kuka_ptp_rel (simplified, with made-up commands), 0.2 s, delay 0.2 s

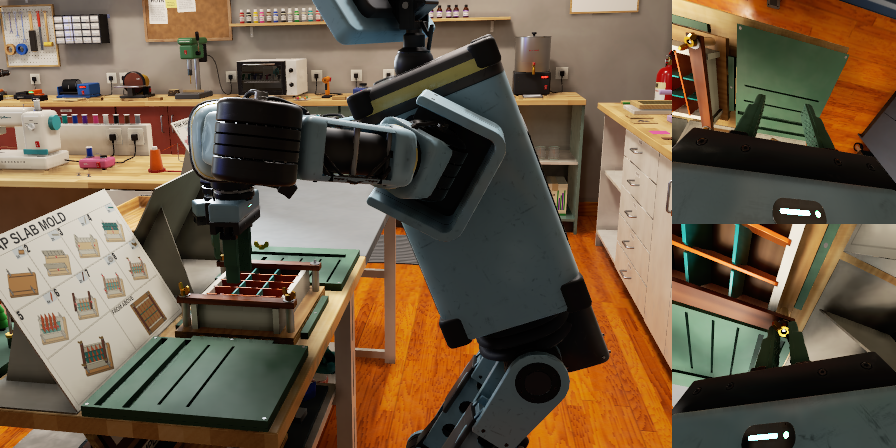R joints 99 30 -85 91 -101 90 -62, 523 -139 82, 0 -1 -100, 84 55 -1, 14. L joints 138 62 -114 136 -81 81 -109, 347 256 183, -1 0 -100, 0 100 0, 50. Torso joints 445. Base. Camera -27 1306 555, 19 -95 -26, -98 -19 -2

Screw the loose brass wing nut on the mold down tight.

R: GRIP(28.8)
L: PTP_REL {A1 0.00, A2 -0.06, A3 0.01, A4 0.01, A5 0.02, A6 0.00, A7 0.06}
